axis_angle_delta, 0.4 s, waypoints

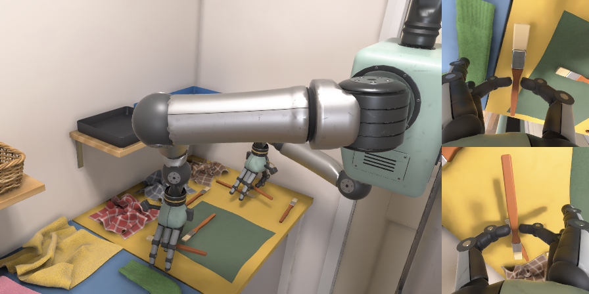R 480 -258 850, 1 2 -100, 32 95 3, 12, tips 0 -17 128, 23 83 143, 0 13 130, -23 89 140. L 505 184 854, -1 4 -100, 27 -96 -4, 12, tips 0 17 129, 23 -82 143, 0 -13 130, -23 -82 143. Base. Camera -24 854 1549, 47 -79 -41, -84 -54 8

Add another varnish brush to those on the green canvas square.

right position: 1.2 5.5 0.0; rotation: 0.05 -0.06 -1.00 16.2; gripper: 0.0; thumb: 0.0 0.2 -0.1; index: 0.0 0.0 0.0; middle: 0.0 -0.4 -0.2; ring: 0.0 0.3 -0.2
left position: 0.8 0.5 0.4; rotation: 0.00 0.00 1.00 14.3; gripper: 0.0; thumb: 0.0 -0.3 -0.1; index: 0.0 0.0 0.0; middle: 0.0 0.4 -0.2; ring: 0.0 0.0 0.0
base: 0.0 0.0 0.0
